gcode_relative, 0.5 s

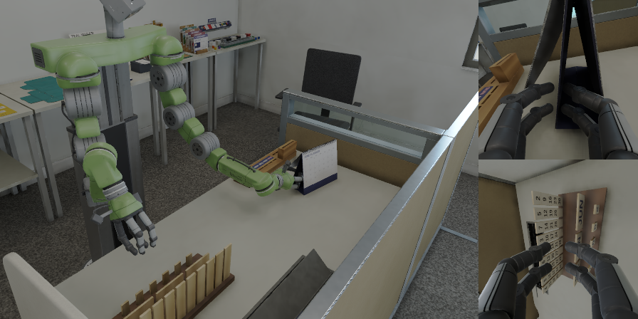R 583 -389 223, 56 0 -83, -83 1 -56, 20, tips 18 -18 147, 18 18 147, -18 18 147, -18 -18 147. L 587 445 59, 4 96 -27, 98 -9 -18, 11, tips 19 14 145, 18 -14 145, -18 -15 146, -18 13 146. Base. Camera 1251 -887 939, -52 71 -48, 79 61 4

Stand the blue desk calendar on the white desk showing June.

T1 G91 G1 X0.0 Y0.0 Z0.0 A0.0 B0.0 C0.0 S19.9
T2 G91 G1 X-0.1 Y0.3 Z-0.3 A0.0 B0.0 C0.0 S9.2
T2 M100 (thumb) 0.0 -5.3 -0.8
T2 M100 (index) 0.0 12.8 -3.3
T2 M100 (middle) 0.0 12.8 -3.3
T2 M100 (ring) 0.0 -12.1 -3.8
